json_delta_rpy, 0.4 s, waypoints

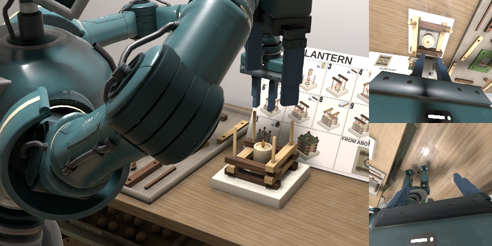R 312 -279 507, 0 0 -100, 0 -100 0, 110. L 542 272 202, 0 0 -100, -64 77 0, 29. Base. Camera 17 -953 799, 23 87 -44, 96 -26 -1

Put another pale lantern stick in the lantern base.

{"right": {"position": {"x": 0.1, "y": 0.2, "z": -0.5}}, "left": {"position": {"x": -86.3, "y": 108.3, "z": -53.8}, "rotation": {"roll": 0.2, "pitch": 0.4, "yaw": -6.1}}, "base": {"forward": -0.2, "left": -0.1, "turn_left": 0.0}}
